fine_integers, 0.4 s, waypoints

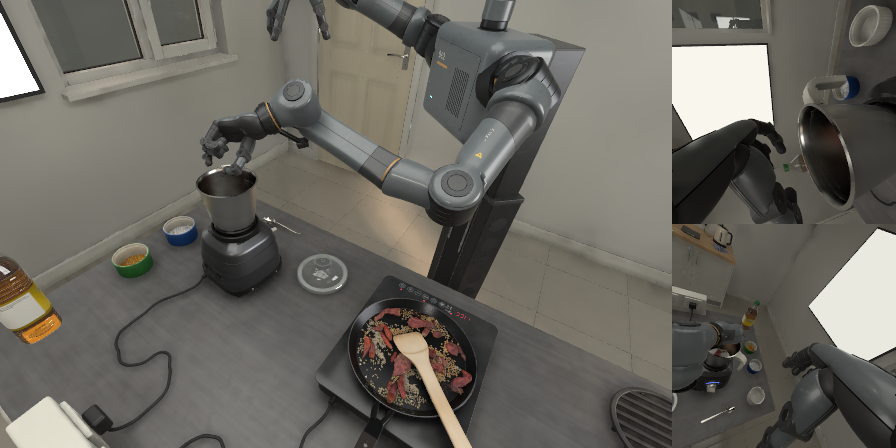R 512 -36 1390, 0 0 -100, 100 0 0, 96, tips 17 -13 122, 29 106 124, 6 107 125, -18 107 121. L 721 178 1181, 61 56 -56, -69 72 -3, 30, tips 17 -15 110, 27 -78 112, 6 -44 74, -13 -40 66. Camera 615 821 1537, -19 -75 -63, -98 21 4
51163,-3559,139021,-22192,-22224,11,9600,1683,-1267,12194,2905,10594,12350,560,10698,12462,-1797,10677,12109,72139,17786,118107,-8385,20326,3996,2981,1703,-1467,11005,2679,-7839,11157,560,-4356,7439,-1311,-4025,6638

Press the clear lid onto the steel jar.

51089,-3554,139057,-22199,-22225,2,9600,1682,-1267,12194,2905,10593,12350,560,10697,12462,-1797,10676,12109,65220,18514,121333,-9329,21675,3479,6664,1685,1260,12232,2865,-10197,12511,560,-4355,7422,-1331,-4034,6613
